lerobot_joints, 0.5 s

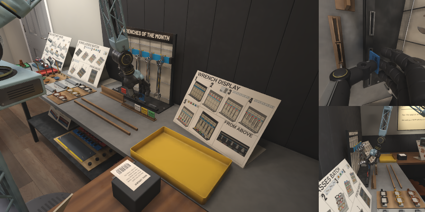R joints 24 45 7 123 0 -12 -12, 669 -178 926, 42 -6 -91, 90 -13 42, 0, tips 0 0 169, 30 27 179, 0 21 180, -30 27 179. Torso joints 653. Camera -171 -827 1437, 75 46 -48, 53 -84 3
{"j1.pos": 24.1, "j2.pos": 44.7, "j3.pos": 6.9, "j4.pos": 123.5, "j5.pos": 0.0, "j6.pos": -12.4, "j7.pos": -12.1, "grip.pos": 0, "thumb_x.pos": 0.0, "thumb_y.pos": -0.4, "thumb_z.pos": 169.2, "index_x.pos": 30.3, "index_y.pos": 26.7, "index_z.pos": 178.6, "middle_x.pos": 0.0, "middle_y.pos": 21.1, "middle_z.pos": 179.9, "ring_x.pos": -30.3, "ring_y.pos": 26.9, "ring_z.pos": 178.6, "t1.pos": 653.0}

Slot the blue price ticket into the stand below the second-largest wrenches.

{"j1.pos": 25.9, "j2.pos": 46.8, "j3.pos": 8.5, "j4.pos": 123.5, "j5.pos": -1.5, "j6.pos": -16.1, "j7.pos": -12.2, "grip.pos": 0, "thumb_x.pos": 0.0, "thumb_y.pos": 1.3, "thumb_z.pos": 168.2, "index_x.pos": 30.3, "index_y.pos": 27.1, "index_z.pos": 178.8, "middle_x.pos": 0.0, "middle_y.pos": 16.8, "middle_z.pos": 178.8, "ring_x.pos": -30.3, "ring_y.pos": 27.1, "ring_z.pos": 178.8, "t1.pos": 653.0}
